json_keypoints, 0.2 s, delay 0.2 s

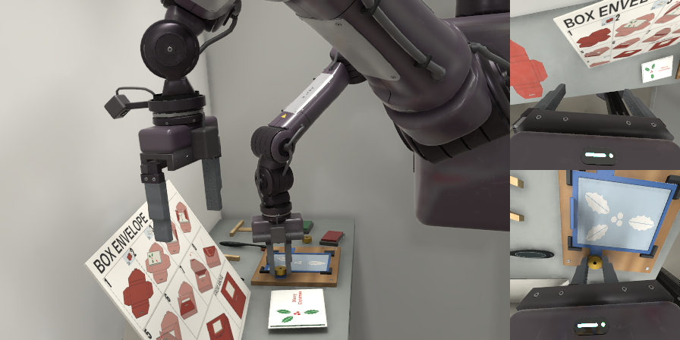R 464 -171 33, 0 0 -100, -91 -42 0, 25. L 383 269 311, -1 0 -100, 0 -100 0, 110. Base. Camera 24 788 511, 44 -87 -23, -90 -43 -8
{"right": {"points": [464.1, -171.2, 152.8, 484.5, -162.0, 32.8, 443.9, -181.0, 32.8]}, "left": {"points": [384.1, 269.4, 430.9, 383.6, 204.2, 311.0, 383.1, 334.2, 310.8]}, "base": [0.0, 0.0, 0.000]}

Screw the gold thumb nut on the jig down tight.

{"right": {"points": [465.1, -170.9, 152.1, 473.9, -175.5, 32.1, 455.8, -166.9, 32.1]}, "left": {"points": [384.5, 269.0, 430.9, 383.9, 203.8, 311.0, 383.4, 333.8, 310.9]}, "base": [0.0, -0.1, 0.000]}
